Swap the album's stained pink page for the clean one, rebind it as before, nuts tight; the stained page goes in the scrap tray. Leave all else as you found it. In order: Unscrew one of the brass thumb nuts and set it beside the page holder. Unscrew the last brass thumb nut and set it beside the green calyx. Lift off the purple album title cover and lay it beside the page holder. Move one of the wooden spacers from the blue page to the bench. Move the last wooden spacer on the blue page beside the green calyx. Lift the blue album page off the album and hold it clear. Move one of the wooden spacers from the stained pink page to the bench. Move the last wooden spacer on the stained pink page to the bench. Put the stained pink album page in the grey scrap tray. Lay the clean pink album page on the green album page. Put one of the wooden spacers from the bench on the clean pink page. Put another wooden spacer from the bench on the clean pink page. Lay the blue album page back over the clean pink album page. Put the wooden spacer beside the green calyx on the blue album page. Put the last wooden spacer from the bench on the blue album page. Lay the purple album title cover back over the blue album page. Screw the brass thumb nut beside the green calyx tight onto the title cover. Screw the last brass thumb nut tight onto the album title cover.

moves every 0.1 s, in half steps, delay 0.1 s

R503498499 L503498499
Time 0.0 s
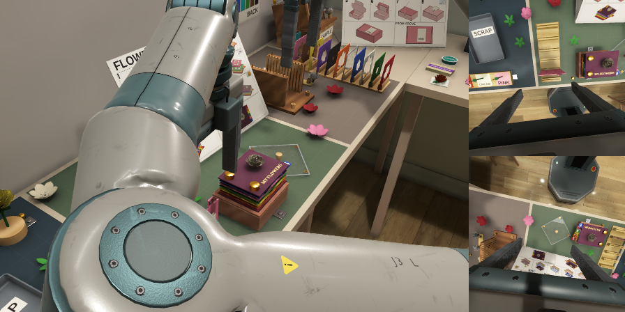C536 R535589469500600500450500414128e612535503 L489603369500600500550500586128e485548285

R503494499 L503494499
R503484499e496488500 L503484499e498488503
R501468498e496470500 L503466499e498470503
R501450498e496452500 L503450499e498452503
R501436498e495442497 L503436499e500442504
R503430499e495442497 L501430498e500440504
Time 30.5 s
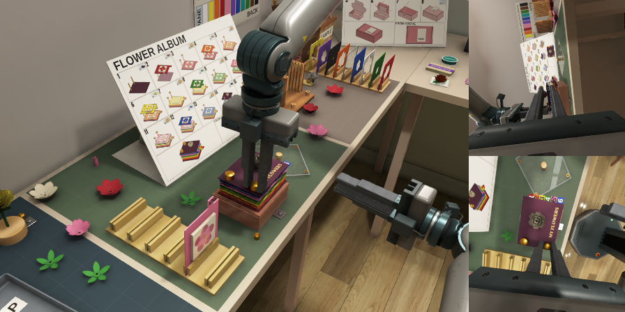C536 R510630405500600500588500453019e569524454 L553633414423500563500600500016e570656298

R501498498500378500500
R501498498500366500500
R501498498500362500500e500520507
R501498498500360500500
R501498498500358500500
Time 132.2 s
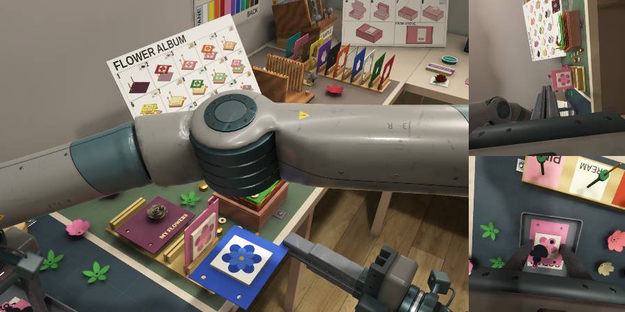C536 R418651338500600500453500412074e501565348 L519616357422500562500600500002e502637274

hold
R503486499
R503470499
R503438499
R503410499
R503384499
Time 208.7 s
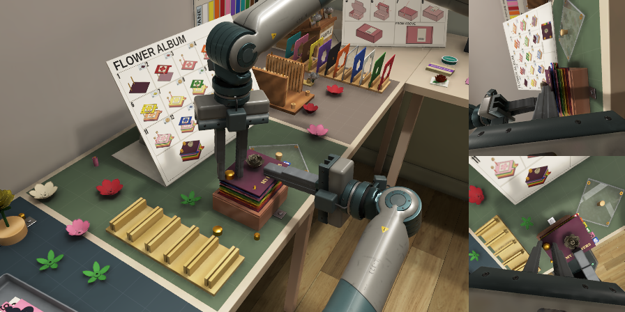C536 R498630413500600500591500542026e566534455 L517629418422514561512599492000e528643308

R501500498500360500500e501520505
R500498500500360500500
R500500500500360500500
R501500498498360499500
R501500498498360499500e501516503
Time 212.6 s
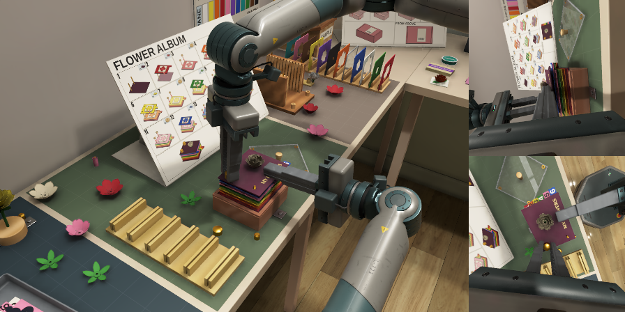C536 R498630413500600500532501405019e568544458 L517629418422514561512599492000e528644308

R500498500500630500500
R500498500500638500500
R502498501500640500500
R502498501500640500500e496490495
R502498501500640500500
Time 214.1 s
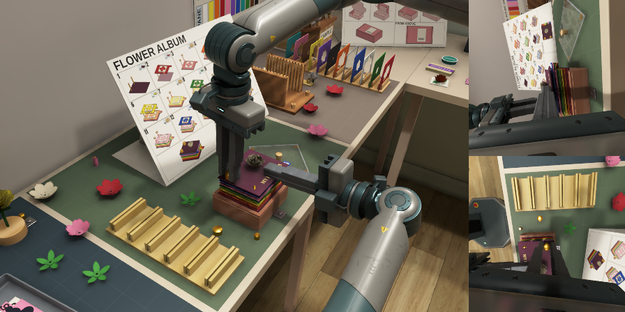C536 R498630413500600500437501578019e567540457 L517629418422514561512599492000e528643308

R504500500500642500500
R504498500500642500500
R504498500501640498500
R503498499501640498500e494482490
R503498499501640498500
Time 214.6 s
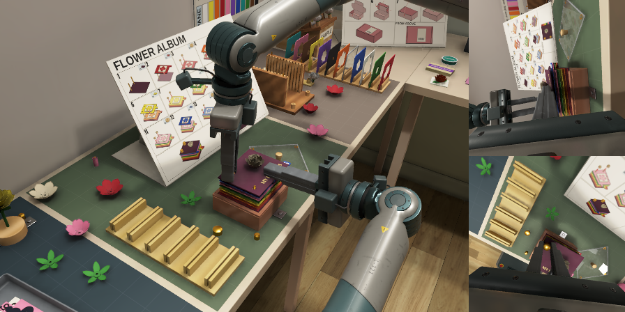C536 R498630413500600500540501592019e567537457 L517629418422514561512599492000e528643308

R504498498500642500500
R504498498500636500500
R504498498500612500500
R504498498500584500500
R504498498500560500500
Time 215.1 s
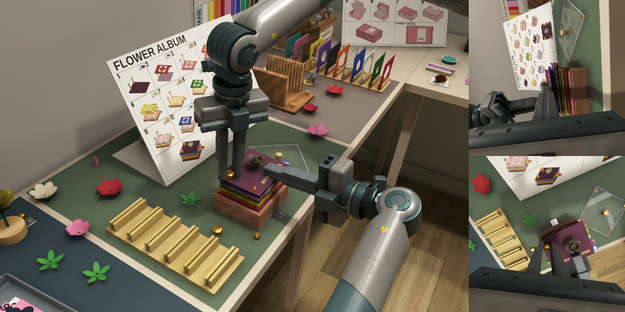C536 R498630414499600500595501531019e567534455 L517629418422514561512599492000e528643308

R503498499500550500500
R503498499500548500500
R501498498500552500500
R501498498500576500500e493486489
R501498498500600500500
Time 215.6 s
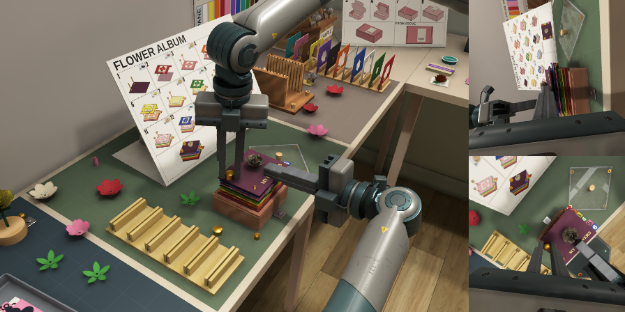C536 R498630414499600500599501487019e566532455 L517629418422514561512599492000e528643308

R501498498500604500500
R501498498500590500500
R501498498500558500500
hold
hold
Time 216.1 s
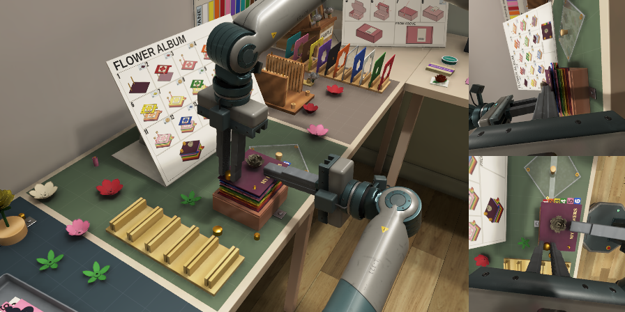C536 R498630414500600501576501435019e565529453 L517629418422514561512599492000e528643308

hold
hold
R501498498500500500510
R501498498500500500507
hold
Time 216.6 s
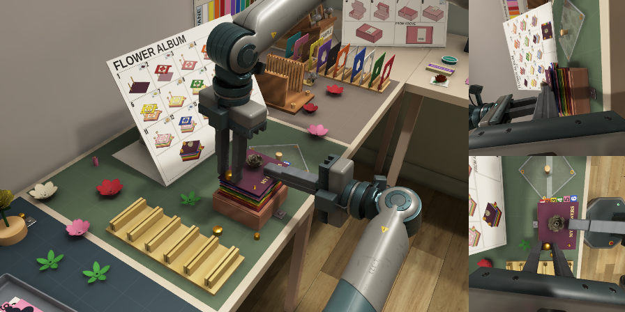C536 R498630413500600501573501432025e565528453 L517629418422514561512599492000e528643308

hold
R502500501500496500500
R500500500500478500500
R501500498500454500500
R501498498500418500500
R501498498500390500500
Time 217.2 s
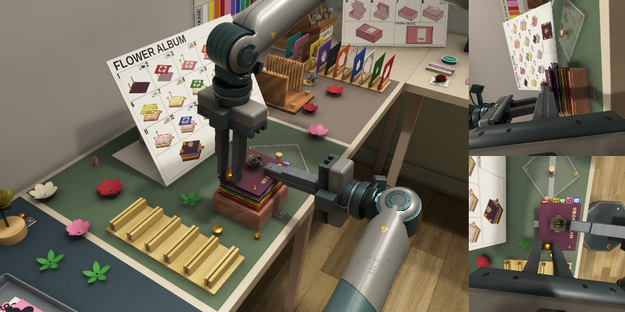C536 R498630413500600500579500439026e565529453 L517629418422514561512599492000e528643308

R503498499500370500500
R503500499500362500500
R501500498500360500500
R500500500500358500500e501518505
R501500498500358500500
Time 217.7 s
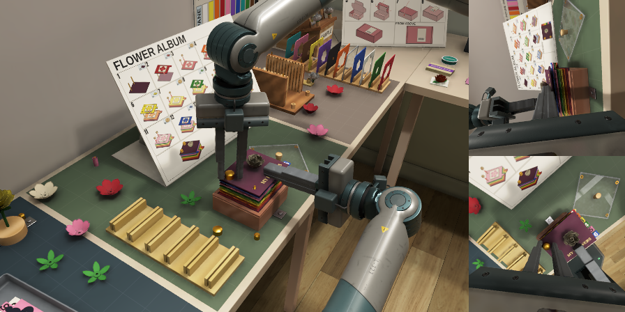C536 R498630413500600500595500530026e566534456 L517629418422514561512599492000e528643308

R500498500500358500500
R501498498500360500500
R500498500500360500500
R501500498500360500500
R501498498500358500500
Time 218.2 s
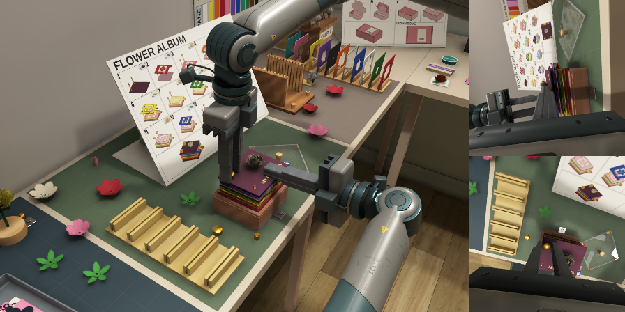C536 R498630413500600500528500596026e567538457 L517629418422514561512599492000e528643308

R503498499500358500500e501514503
R501498498500358500500
R501500498500360500500
R501500498500360500500
R502500501500360500500
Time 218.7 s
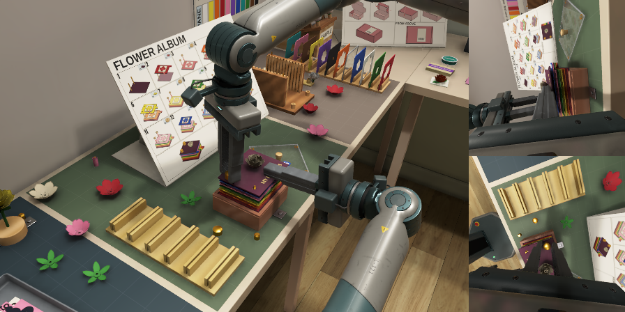C536 R498630413500600500442500582026e567540457 L517629418422514561512599492000e528643308

R500498500500358500500e498508499
R500498500500358500500
R501498498500358500500
R501498498500358500500
R503498499500360500500
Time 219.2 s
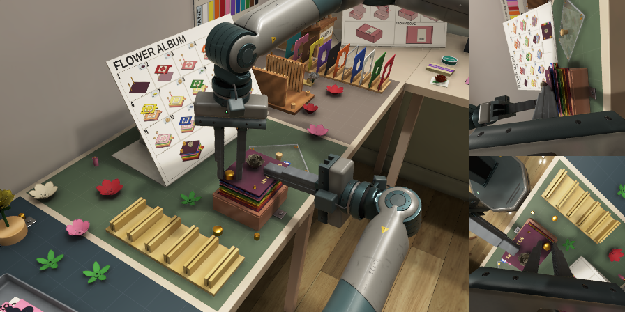C536 R498630413500600500401500487026e567542458 L517629418422514561512599492000e528644308

R503498499500360500500
R500498500500360500500e497508498
R500500500501358498500
R500500500500358500500
R501500498500358500500
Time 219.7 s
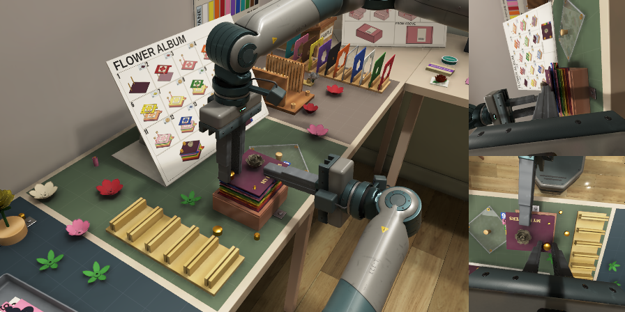C536 R498630414500600500448500415026e568544458 L517629418422514561512599492000e528644308

R501498498500362500500
R501498498502382501500
R501498498500406500500
R501500498500442500500
R500498500500470500500
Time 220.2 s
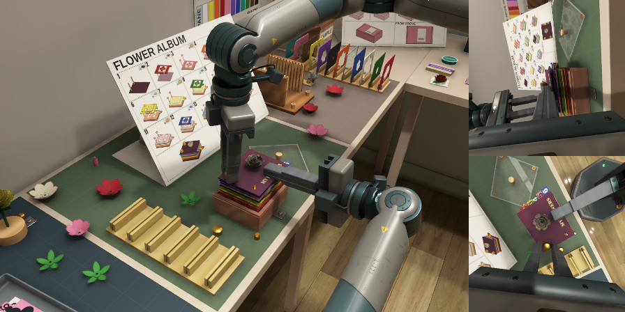C536 R498630413500600500534500406026e568546459 L517629418422514561512599492000e528643308

Re498494496
Le498498499
hold
R501498498500500500486
hold
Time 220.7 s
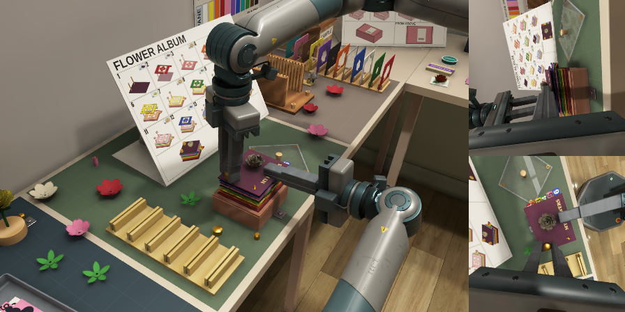C536 R498630414500600500546500411026e568544458 L517629418422514561512599492000e528644308

hold
hold
R503500499500504500500
R503500499500522500500
R503500499500548500504
R503500499500582500500
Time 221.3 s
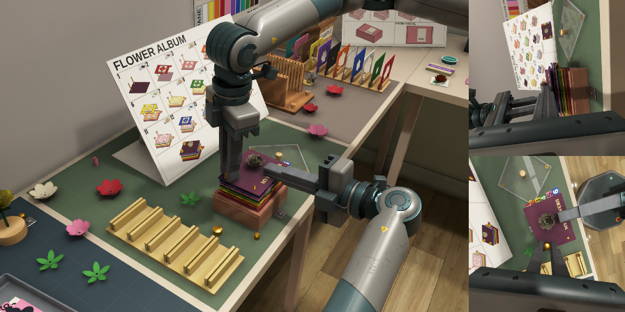C536 R498630413500600500541500409019e568544458 L517629418422514561512599492000e528643308

R503500499500610500500
R503500499500630500500
R503500499500638500500
R503500499500640500500
R503500499500642500500
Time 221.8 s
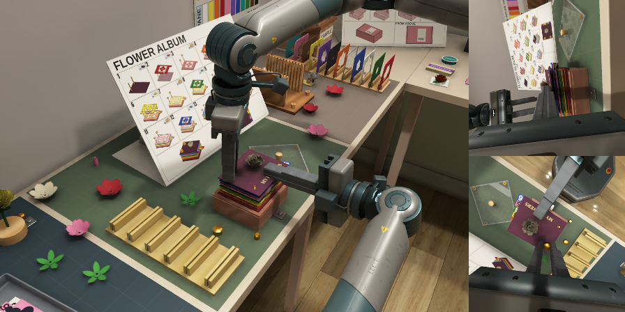C536 R498630413500600500473500404019e568544458 L517629418422514561512599492000e528643308

R503500499500642500500
R503500499500642500500e496492495
R503500499500642500500
R503500499500642500500
R503500499500642500500
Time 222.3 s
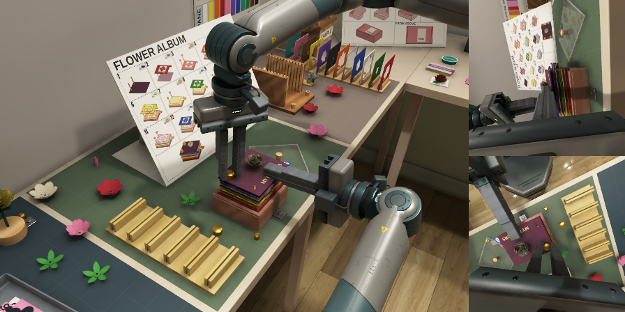C536 R498630413500600500405500470019e567543458 L517629418422514561512599492000e528643308

R503500499500642500500
R503500499500640500500e496492495
R503500499500640500500
R503500499500642500500
R503500499500642500500
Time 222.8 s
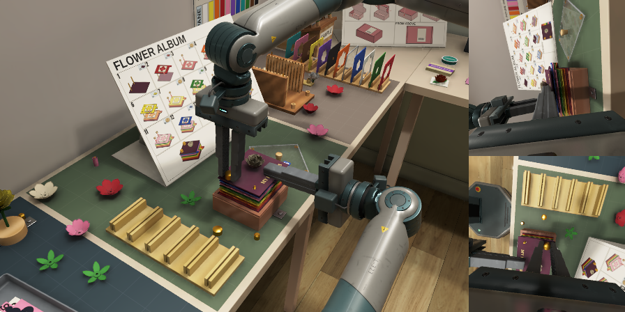C536 R498630413500600500422500563019e567541457 L517629418422514561512599492000e528643308

R503500499500642500500e498490496
R503500499500642500500
R503500499500642500500
R503500499500642500500e495484493
R503500499500640500500
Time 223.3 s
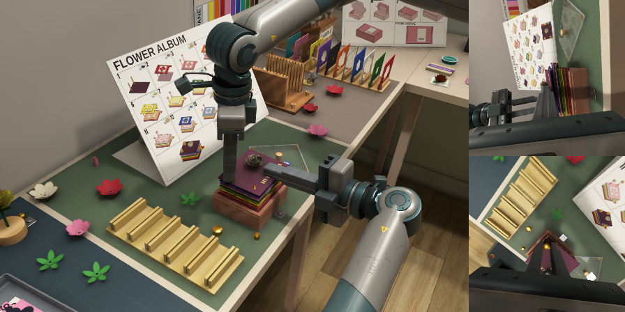C536 R498630413500600500520500598019e567538457 L517629418422514561512599492000e528643308

R503500499500640500500
R503500499500642500500
R503500499500642500500
R503500499500642500500e494482490
R503500499500640500500
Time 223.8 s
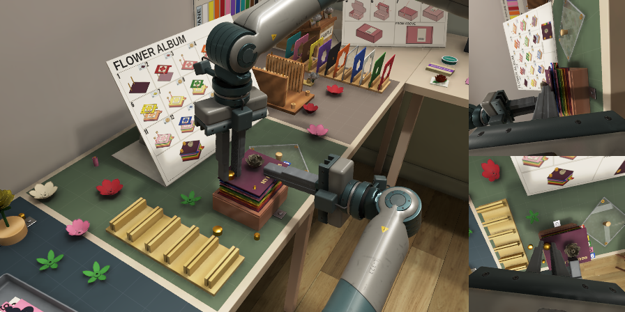C536 R498630413500600500589500546019e566535456 L517629418422514561512599492000e528643308

R503500499500640500500
R503500499500638500500
R503500499500620500500
R503500499500594500500
R503500499500558500500
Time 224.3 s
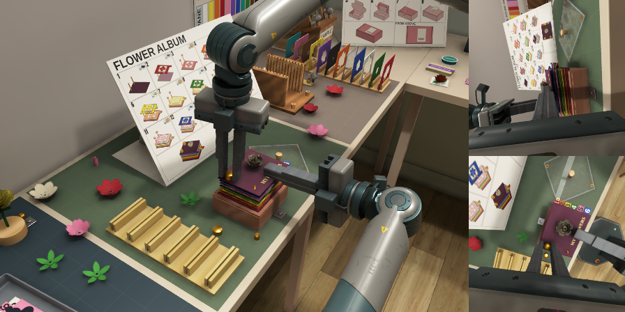C536 R498630413500600500588500453019e566531454 L517629418422514561512599492000e528643308

R501500498500530500500
hold
hold
hold
hold
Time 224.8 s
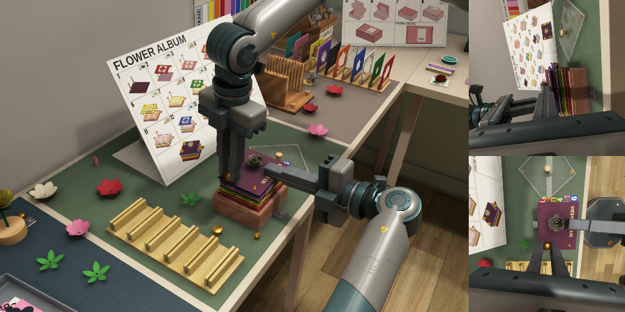C536 R498630413500600500573500432019e566530453 L517629418422514561512599492000e528643308

R503500499500500500510
R503500499500500500507
hold
R500498500
R500498500500488500500
R500498500500466500500
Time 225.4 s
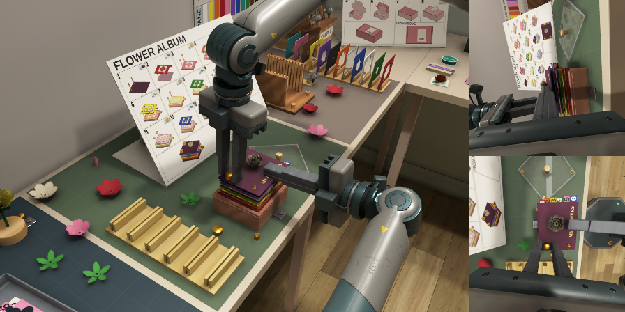C536 R498631413500600500573500432026e566530454 L517629418422514561512599492000e528643308

R501498498500434500500
R501498498500402500500
R501500498500378500500e501516505
R501498498500366500500
R500498500500360500500
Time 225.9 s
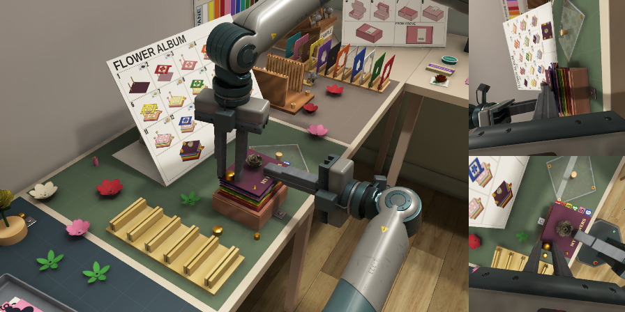C536 R498631413500600500596500473026e566532455 L517629418422514561512599492000e528643308

R501498498500360500500
R500500500500360500500
R501500498499360502500
R500498500499358502500
R501498498500358500500e502514504
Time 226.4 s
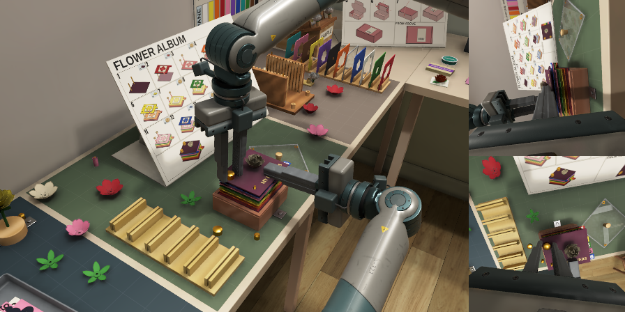C536 R498630413500600500570500572026e567537457 L517629418422514561512599492000e528643308

R501500498500358500500
R501498498500360500500
R501498498500360500500
R502498501500360500500
R501500498500358500500
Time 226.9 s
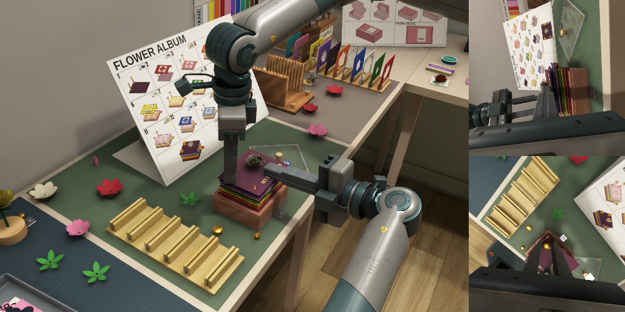C536 R498630413500600500478500598026e567540457 L517629418422514561512599492000e528644308

R503500499500358500500e501514503
R501500498500358500500
R500498500500360500500
R500498500500360500500
R500498500500360500500e497508498
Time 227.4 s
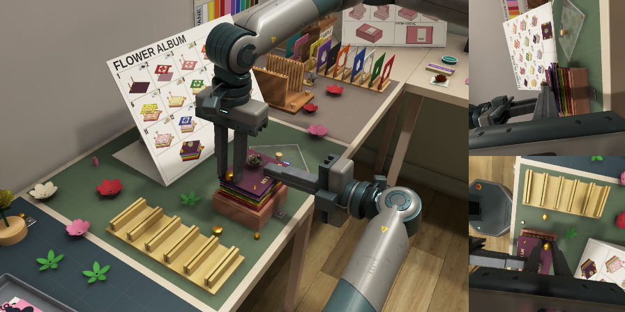C536 R498631413500600500410500544026e567542458 L517629418422514561512599492000e528643308

R501500498500358500500
R501498498500358500500
R501500498500358500500
R501498498500360500500
R503498499500360500500
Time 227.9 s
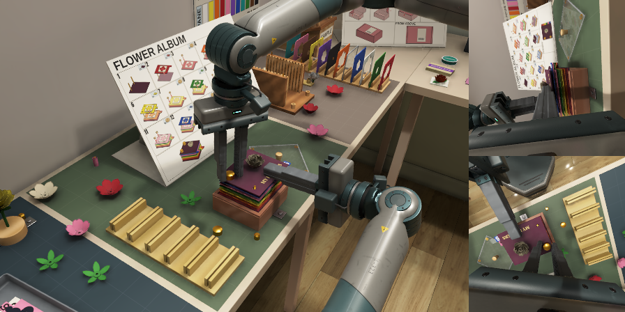C536 R498631413500600500414500449026e567543458 L517629418422514561512599492000e528643308

R502498501500360500500e497506498
R502498501500358500500
R501500498500358500500
R501500498500370500500
R501500498500392500500
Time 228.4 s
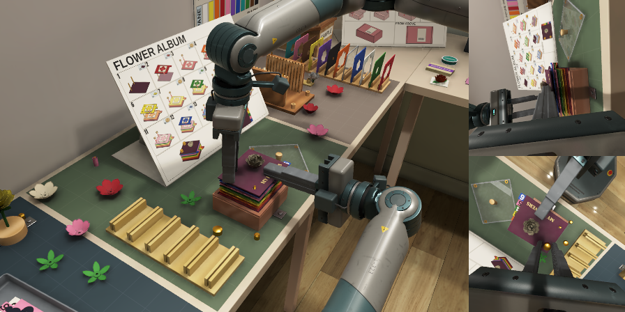C536 R498631414500600500505500400026e568545459 L517629418422514561512599492000e528643308

R501498498500424500500
R501498498502456501500
hold
hold
R500498500500500500500
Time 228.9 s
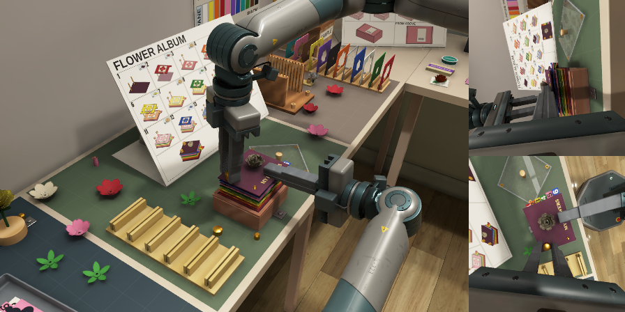C536 R498631413500600500546500411026e568546459 L517629418422514561512599492000e528643308

hold
R500498500500502500486
hold
R501500498500500500500
hold
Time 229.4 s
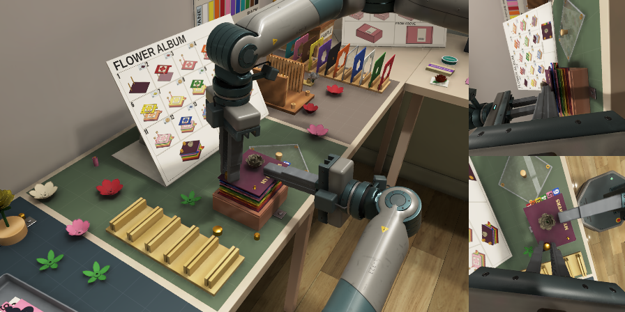C536 R498630413500600500546500411019e568546459 L517629418422514561512599492000e528643308

R501500498500512500500
R501500498500532500500
R501500498500564500500
R501500498500598500500e496492495
R501500498500622500500
R500500500500634500500
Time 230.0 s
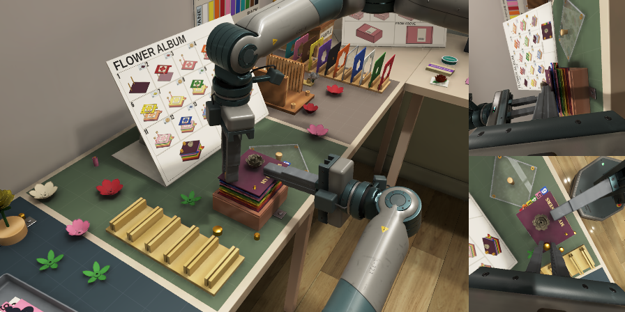C536 R498631413500600500510500401019e568545458 L517629418422514561512599492000e528643308

R500500500500638500500
R502500501500640500500
R502500501500642500500
R502500501500642500500e496490495
R502500501500642500500
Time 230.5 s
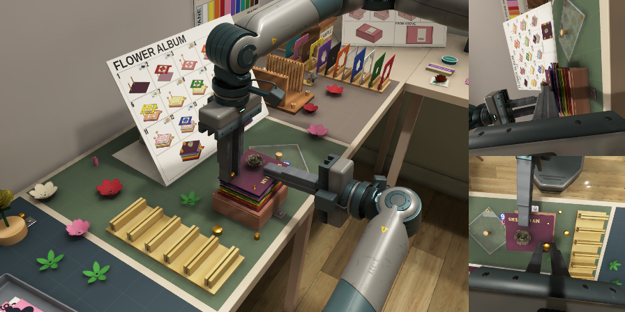C536 R498631413500600500431500428019e568544458 L517629418422514561512599492000e528643308

R502500501500642500500
R502500501500642500500
R501498498500460500500 L501498498500500500500
hold
hold
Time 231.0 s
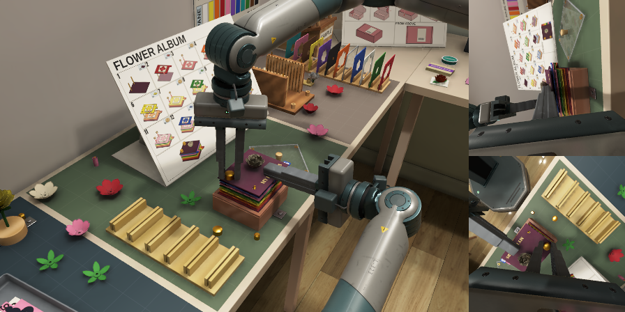C536 R498631413500600500400500508019e567542458 L517629418422514561512599492000e528643308

hold
hold
R501498498500504500500 L503504499
R501498498500526500500 L503506499
R501498498500550500500 L503508499
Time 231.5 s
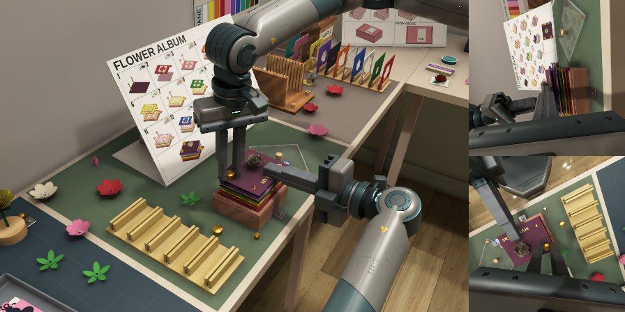C536 R498631413500600500407500464019e568543458 L517629418422514561511599492000e528644308

R501498498500568500500 L501508498
R501498498500580500500e496492495 L501508498
R500498500500582500500
R502498501500572500500 L501508498
R503498499500558500500
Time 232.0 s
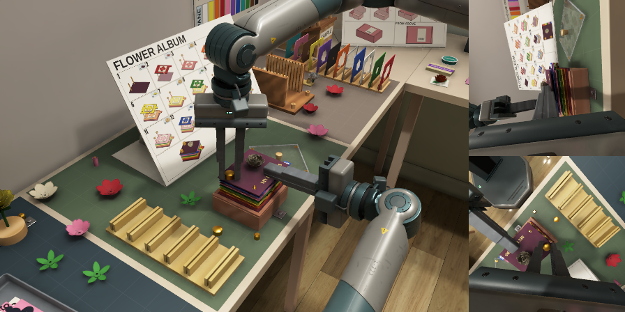C536 R498631413500600500400500509019e567542458 L517629418422513561511599493000e528643307

R503498499502538501500
hold
hold
R503498499501504498504
hold
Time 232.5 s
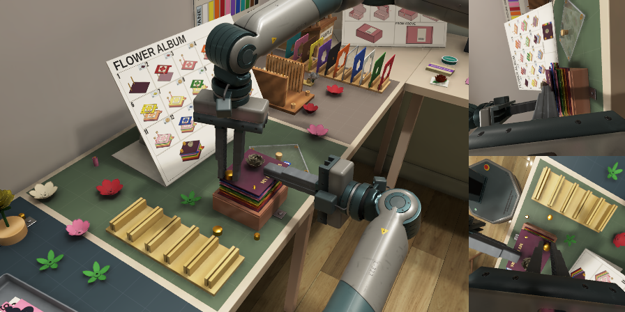C536 R498631413500600500404500529019e567542458 L517629418422513561511599493000e528643307

hold
hold
hold
R503498499500502500510
hold
hold
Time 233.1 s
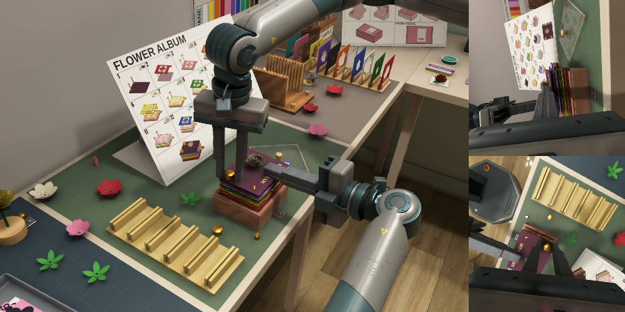C536 R498630413500600500405500530029e567542457 L517629418422513561511599493000e528643307

hold
R502496501
R502488501
R502478501
R501470498
R498466487
R491468467500504500500
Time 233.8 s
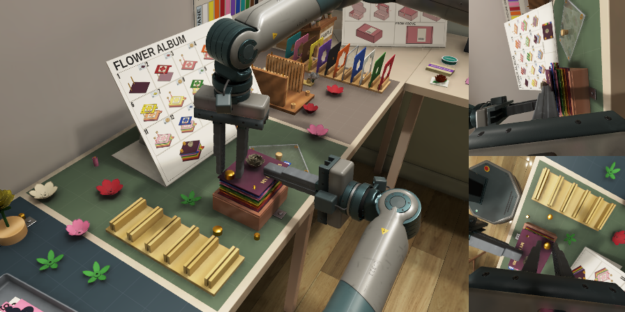C536 R498628413500600500405500530029e568540458 L517629418422513561511599493000e528643307

R481476436500506500500
R471490405500510500500
R471518402500510500500
R477554424500510500500
R488586456500510500500e469550466
